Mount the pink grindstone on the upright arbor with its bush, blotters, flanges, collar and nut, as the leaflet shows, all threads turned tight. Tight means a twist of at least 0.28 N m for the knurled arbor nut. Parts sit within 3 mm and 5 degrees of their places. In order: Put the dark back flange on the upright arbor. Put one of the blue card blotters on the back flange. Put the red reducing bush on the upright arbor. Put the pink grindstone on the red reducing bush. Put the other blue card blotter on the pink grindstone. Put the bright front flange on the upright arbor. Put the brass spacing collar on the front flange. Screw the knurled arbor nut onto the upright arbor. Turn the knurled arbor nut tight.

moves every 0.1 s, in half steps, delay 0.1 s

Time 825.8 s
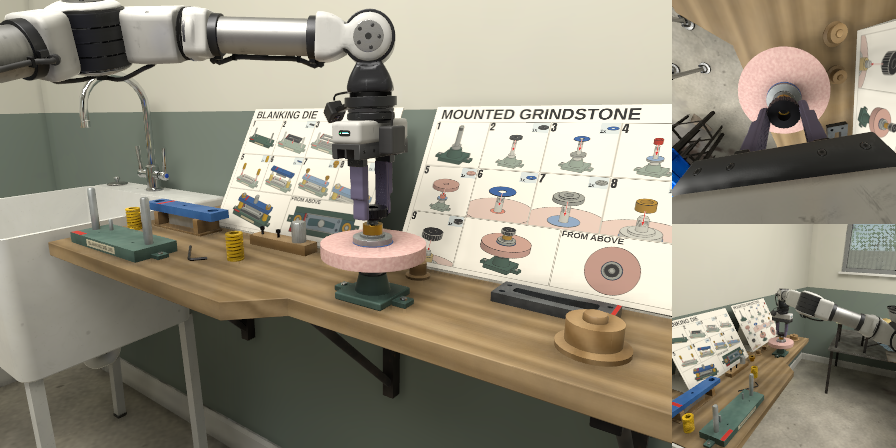C513 R516538423500600500573500568040e425475426

R499502498503620501500
R499502498502620499500
R499502498502618499500
R497502499502618499500
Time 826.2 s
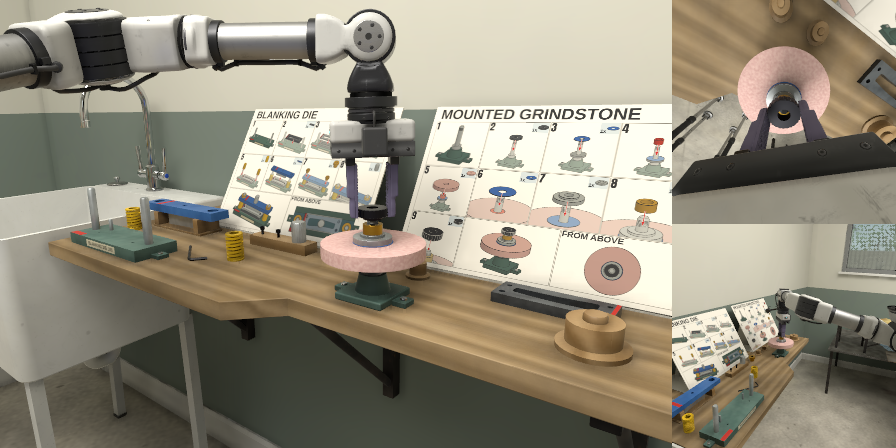C513 R516538423500600500600500504040e425478427

R497502499502618499500
R497502499502618499500
R497502499500618500500
R497502499501620502500
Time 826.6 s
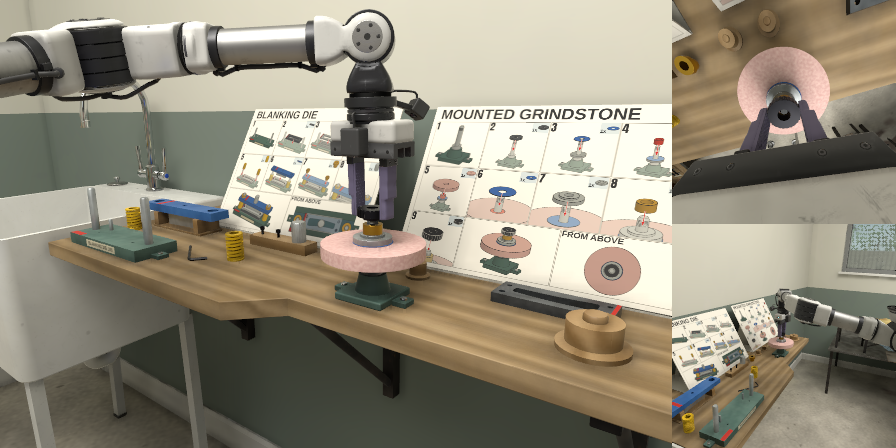C513 R516538423500600500565500424040e425480428

R497502499503612501511
R497502499501574502500
hold
R498502501501506502500
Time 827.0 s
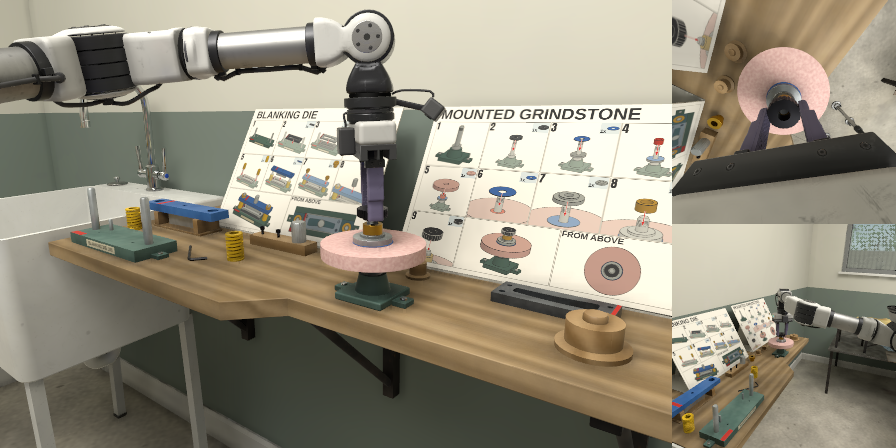C513 R516538423500600500508500400040e425483428

hold
hold
R500500500500500500500
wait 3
R500500500500454500500
